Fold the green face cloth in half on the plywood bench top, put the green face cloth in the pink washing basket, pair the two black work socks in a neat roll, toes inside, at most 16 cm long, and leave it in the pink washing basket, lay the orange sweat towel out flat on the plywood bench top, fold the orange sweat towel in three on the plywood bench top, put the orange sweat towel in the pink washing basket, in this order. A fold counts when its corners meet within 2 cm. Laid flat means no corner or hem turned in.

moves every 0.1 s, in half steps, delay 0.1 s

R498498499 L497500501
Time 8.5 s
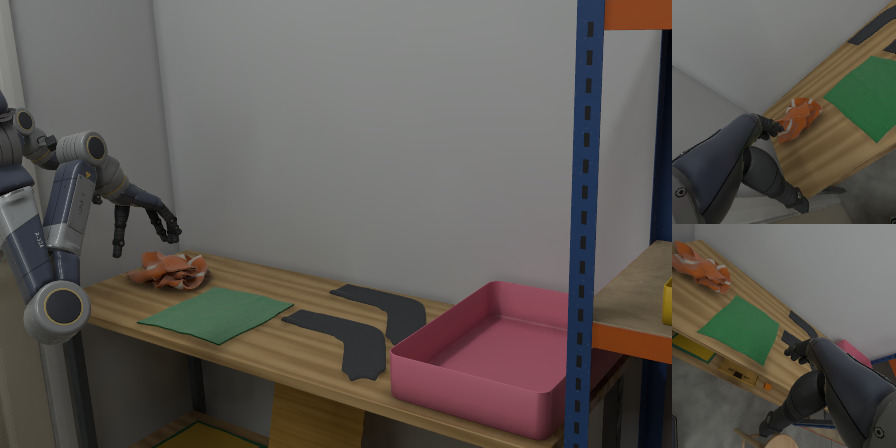C517 R398622630500600500565500576096t515488623i521606624m504606625r487607622l472604602e378628558 L339620710500600500435500424096t515512623i521394624m504394625r487393622l472396602e316619635

B501497499
L496498498 B505488498
R498500499 L499498497 B509476496
B513464493
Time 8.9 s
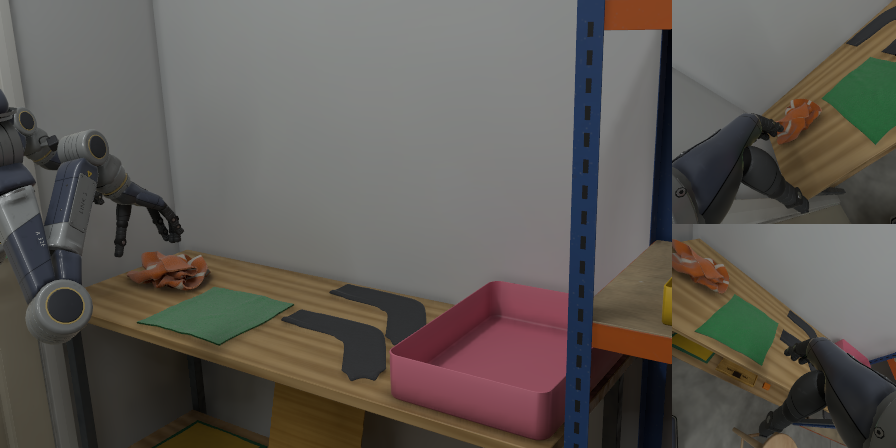C517 R400621629500600500565500576096t515488623i521606624m504606625r487607622l472604602e381628557 L342620709500600500435500424096t515512623i521394624m504394625r487393622l472396602e319619635

B517455491
B520448490
B521443490
B521442489
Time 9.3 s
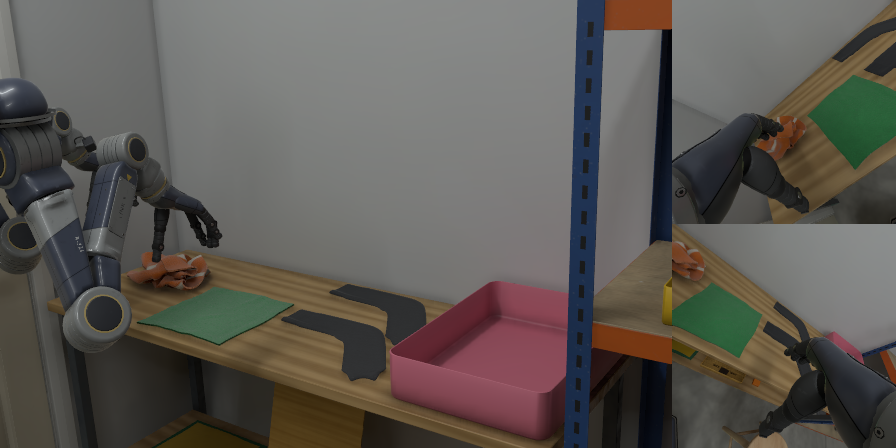C517 R423622618500600500567500574096t515488623i521606624m504606625r487607622l472604602e398628548 L367620700500600500433500426096t515512623i521394624m504394625r487393622l472396602e338619627

B520444489
B519449490
B517455492
B513463493
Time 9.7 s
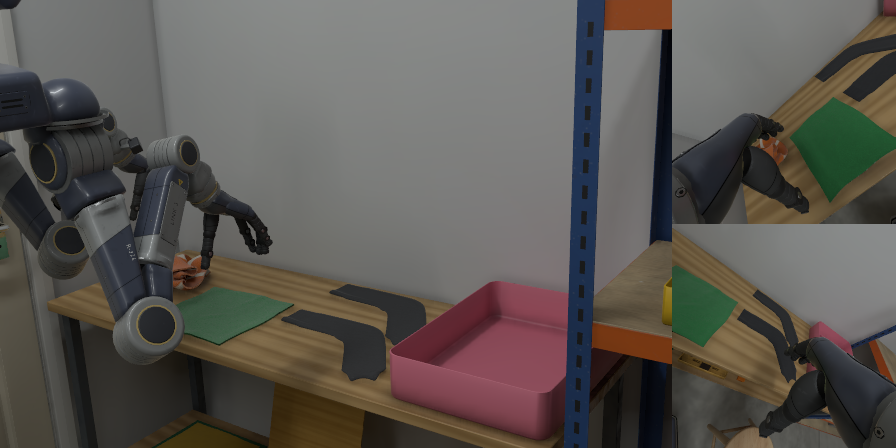C517 R447622604499600500569500572096t515488623i521606624m504606625r487607622l472604602e420628536 L394620688499600500431500428096t515512623i521394624m504394625r487393622l472396602e363619617

B509474495
B505487497
hold
hold
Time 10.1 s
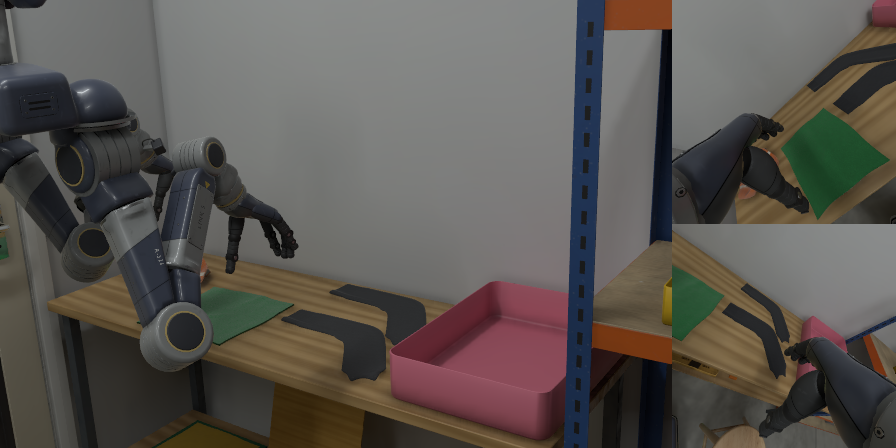C517 R457622599499600500570500571096t515488623i521606624m504606625r487607622l472604602e432628529 L405620684499600500430500429096t515512623i521394624m504394625r487393622l472396602e375619612

hold
hold
hold
hold
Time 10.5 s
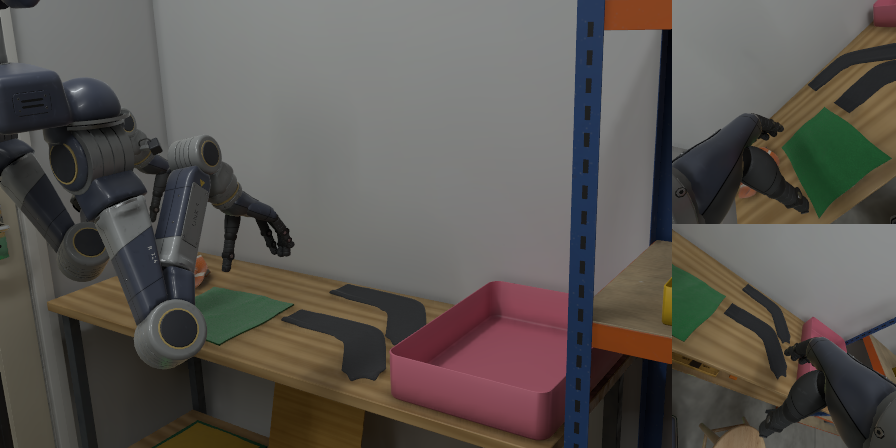C517 R455621600500600500570500571096t515488623i521606624m504606625r487607622l472604602e431628529 L403620684500600500430500429096t515512623i521394624m504394625r487393622l472396602e375619611

hold
hold
hold
R497502501 L497502501
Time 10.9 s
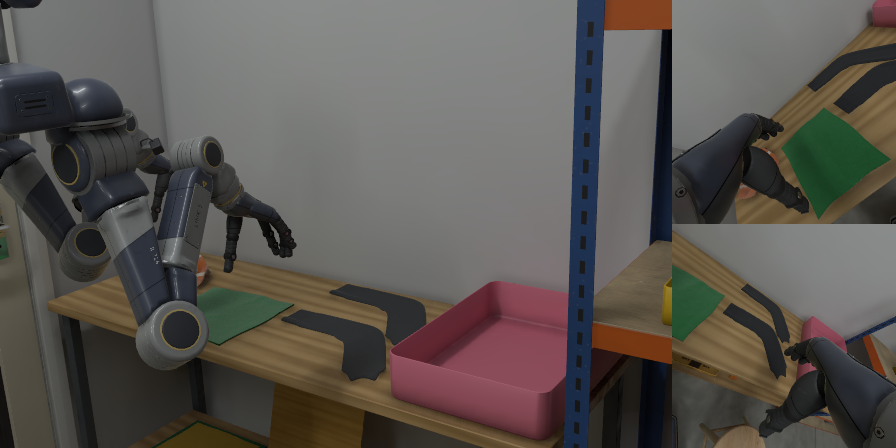C517 R456622600500600500570500571096t515488623i521606624m504606625r487607622l472604602e431628529 L404620684500600500430500429096t515512623i521394624m504394625r487393622l472396602e375619611

R498510499e500512500 L498510499e500512500
R498522499e504524500 L498522499e502524501
R498534499e504536500 L498534499e502536501
R498544499e496544500 L497544501e498542499
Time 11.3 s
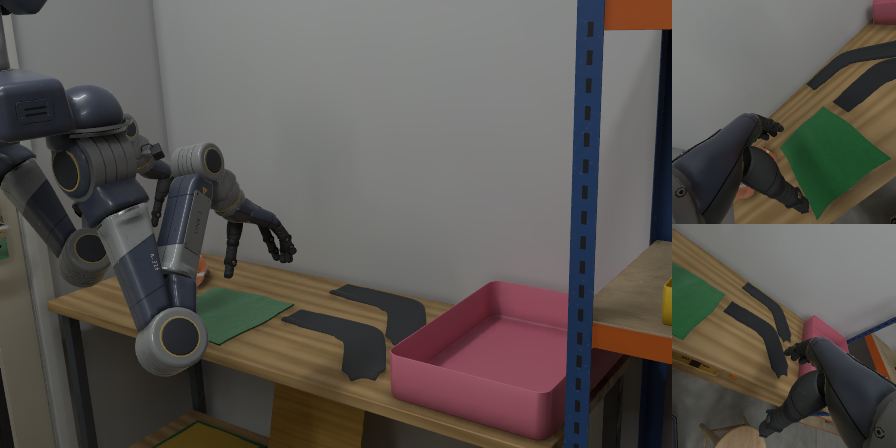C517 R456625600500600500570500571096t515488623i521606624m504606625r487607622l472604602e431630529 L404624684500600500430500429096t515512623i521394624m504394625r487393622l472396602e375622611

R496552500e482550499 L497554501e492550498
R496550500e484548500 L496550498e492548498
R496544498e496544500 L496542498e497544501
R498540499e503540499 L497540501e502542501
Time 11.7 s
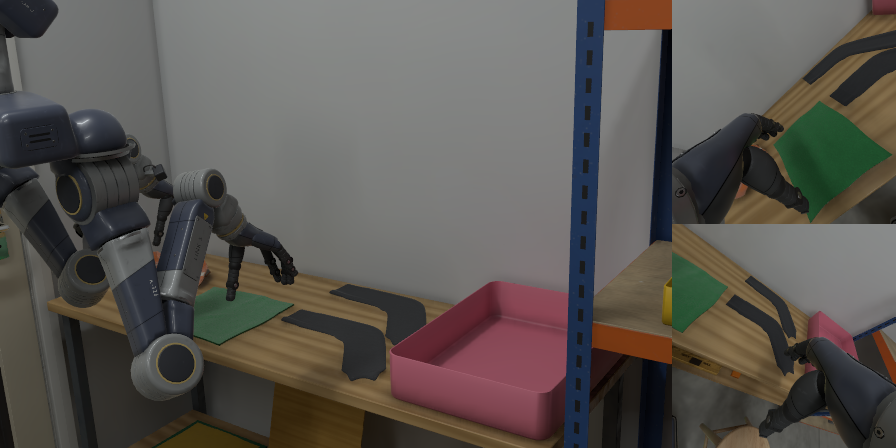C517 R456636600500600500570500571096t515488623i521606624m504606625r487607622l472604602e428641529 L404635684500600500430500429096t515512623i521394624m504394625r487393622l472396602e374632611

R498540499e502540501 L497540501e502540501
R497540501e500542500 L497540501e500540500
R497538501e504538500 L498538499e502538501
R497536501e506538501 L496538498e502538501
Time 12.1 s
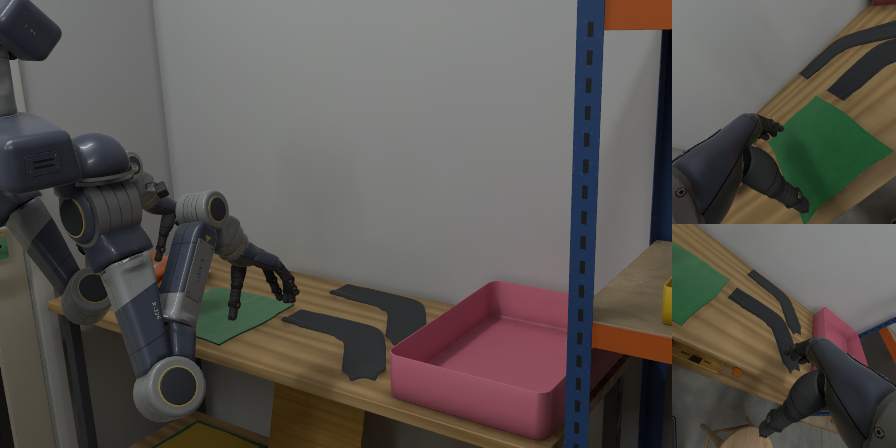C517 R456645600500600500570500571096t515488623i521606624m504606625r487607622l472604602e428650529 L404644684500600500430500429096t515512623i521394624m504394625r487393622l472396602e374641611

R498538499e504540500 L496538498e502538501
R496540498e500542500 L497540501e502540501
R496540498e502542501 L497540501e502540501
R497540501e500542500 L497542501e500542500
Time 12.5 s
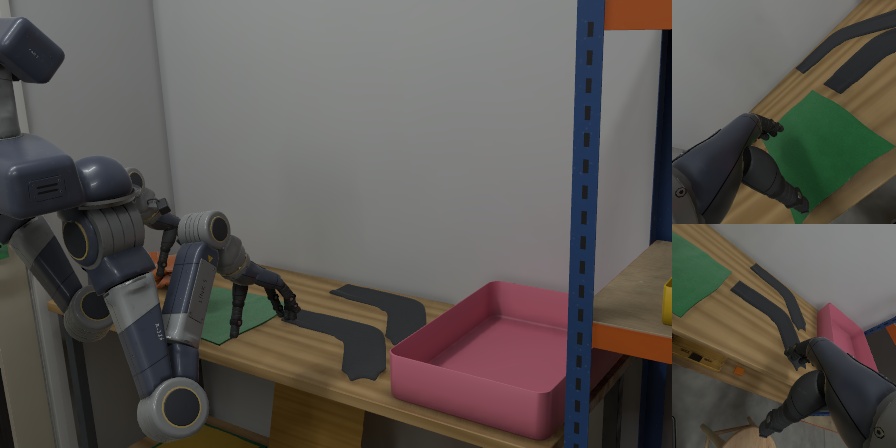C517 R456654599500600500570500571096t515488623i521606624m504606625r487607622l472604602e428659529 L404652684500600500430500429096t515512623i521394624m504394625r487393622l472396602e374650611

R497540501e502540501 L497540501e500540500
R498536499e509536500 L498534499e504538502
R498526499e524530502 L498526499e511532504
R497512501e520518502 L497514501e510518503
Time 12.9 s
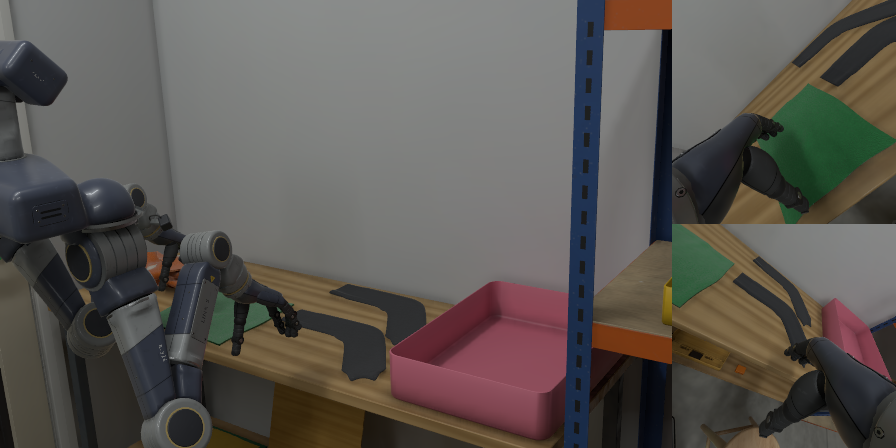C517 R456663599500600500570500571096t515488623i521606624m504606625r487607622l472604602e429668529 L404661684500600500430500429096t515512623i521394624m504394625r487393622l472396602e374658611

hold
hold
R496500498
hold
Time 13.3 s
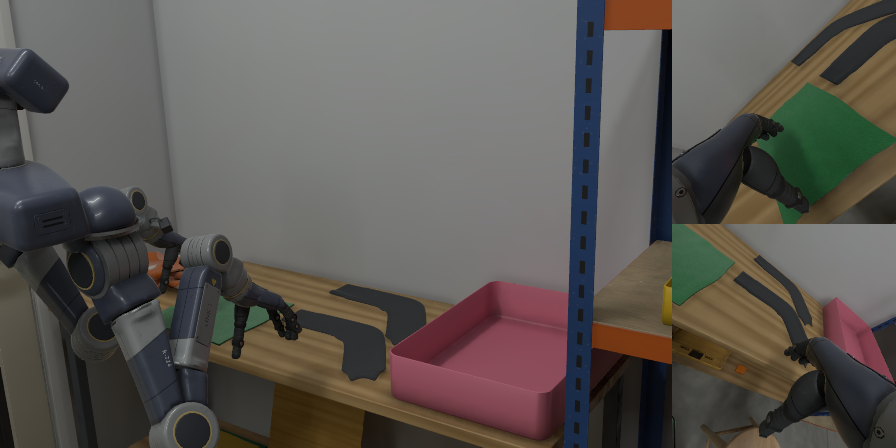C517 R456663600500600500570500571096t515488623i521606624m504606625r487607622l472604602e432670529 L404662684500600500430500429096t515512623i521394624m504394625r487393622l472396602e375661611

L498500499
hold
L503496504501500498500
L510488508503500495500e503500511
L517480514504500493500e505502521
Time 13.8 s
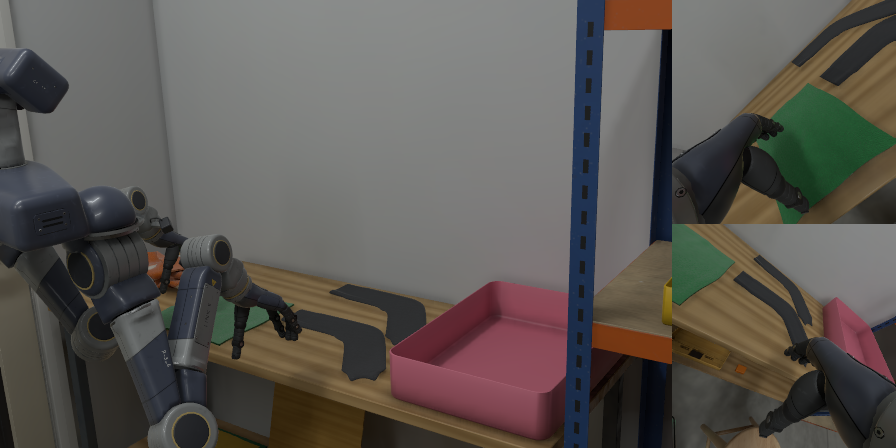C517 R456663599500600500570500571096t515488623i521606624m504606625r487607622l472604602e431670529 L405661685501600501430501429096t515512623i521394624m504394625r487393622l472396602e376661612

L523474520505500491500e507502529
L529468525507500488500e510500535
L534460530509502484500e509500542
L536454534509502484500e509500550
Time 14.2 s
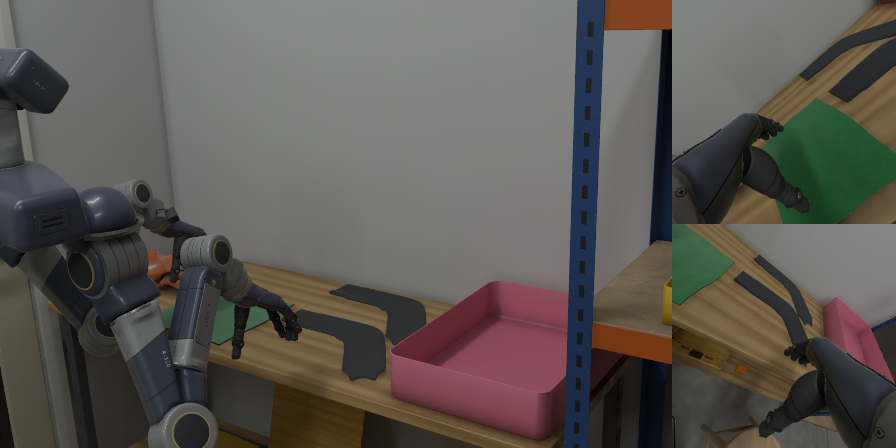C517 R456664599500600500570500571096t515488623i521606624m504606625r487607622l472604602e431670529 L411655690508600505430509429096t515512623i521394624m504394625r487393622l472396602e377661617

L537450536509502484500e507500558
L539448537509502484500e504500564
L538448539510502485500e497500567
L536450538512502486500e492502573
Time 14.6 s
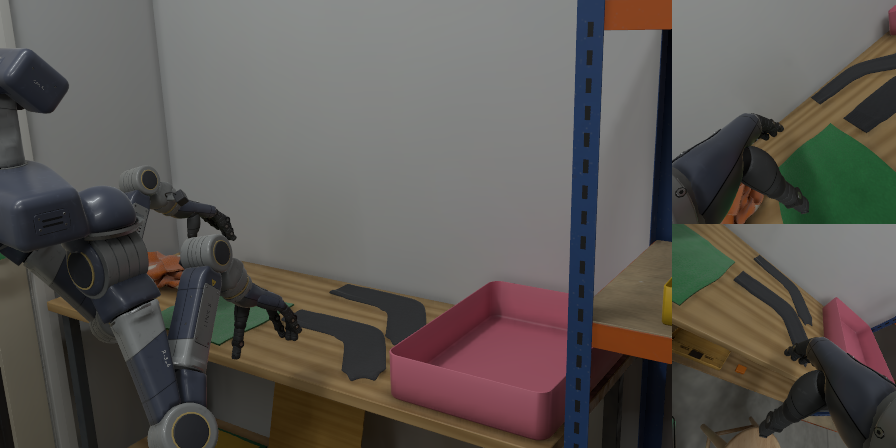C517 R456663599500600500570500571096t515488623i521606624m504606625r487607622l472604602e431670529 L421644698519598511431521431096t515512623i521394624m504394625r487393622l472396602e379660630

L533456539511504488500e485502576
L529464539507504492500e479498580
L522474539505502496500e472498580
L516488541505502498500e464500578
